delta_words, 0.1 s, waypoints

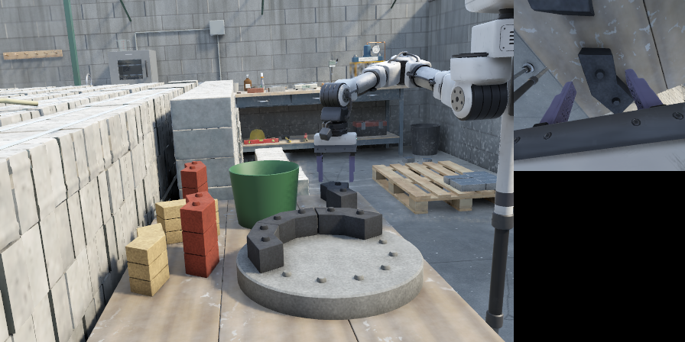R 202 308 1260, 0 100 0, -97 0 23, 72. Base. Camera 389, -1 22 98, 100 5 0

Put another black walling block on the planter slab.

R down 2 near 1 tipaway 0 B500500500
